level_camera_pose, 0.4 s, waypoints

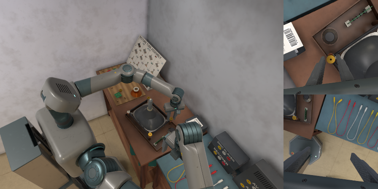R 161 766 268, 0 100 0, 63 0 -78, 128. L 230 1055 679, 0 100 0, -98 0 -21, 35. Base. Camera 1144, 1 76 65, 100 -2 0
R540691317500600500563500422128 L557764420500600500402500479035 B500500500

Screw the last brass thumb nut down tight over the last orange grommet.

L553754428500600500405500470035
